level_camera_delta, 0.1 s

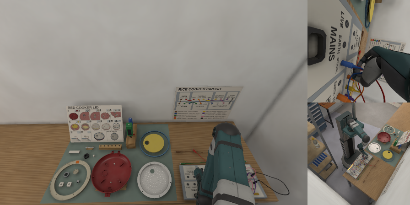R 328 944 377, 69 63 36, -47 0 88, 1, tips 18 35 107, 19 55 109, 7 45 63. Base. Camera 998, 0 66 75, 100 0 0

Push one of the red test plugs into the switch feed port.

R500501498500500500499t503522486i505480484m500500500 B500500500
